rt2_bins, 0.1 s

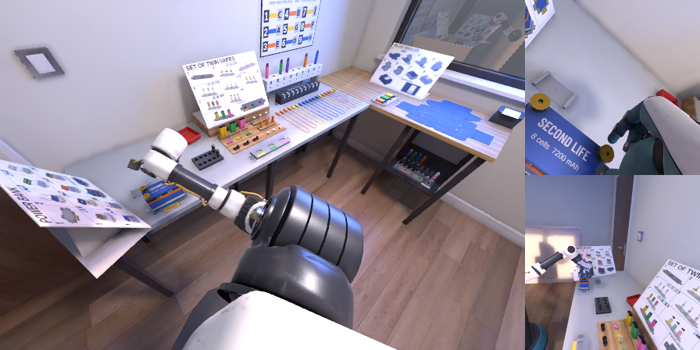R 518 -414 105, 0 -1 -100, 90 -43 0, 16, tips 15 25 124, 15 68 125, 6 44 74, -10 40 66, -21 39 60. Base. Head -69 47. Camera 37 -79 647, 22 -63 -74, -93 -36 3

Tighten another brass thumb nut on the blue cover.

0 128 128 128 128 129 129 214 128 128 128 128 128 128 128 128 128 128 128 128 128 128 128 128 128 128 128 128
